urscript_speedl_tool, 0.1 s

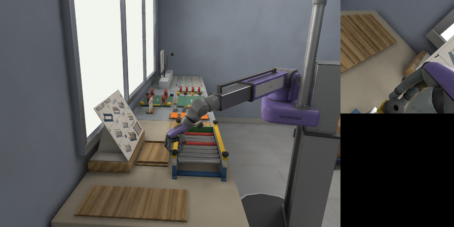R 27 509 1070, 1 100 0, -99 1 -13, 23, tips 15 29 122, 24 67 122, 6 66 123, -8 30 72, -16 30 62. Base. Camera 633, 0 29 96, 100 -1 0

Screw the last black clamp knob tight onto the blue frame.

speedl(in_tool([0.000, 0.000, 0.000, 0.01, 0.00, 1.00]), a=5)
rq_move(232)
set_thumb([-0.003, 0.018, -0.015])
set_index([0.000, 0.000, 0.000])
set_middle([0.000, 0.000, 0.000])
set_ring([0.001, -0.003, -0.010])
set_little([0.000, 0.000, 0.000])
set_base([0.000, 0.000, 0.00])
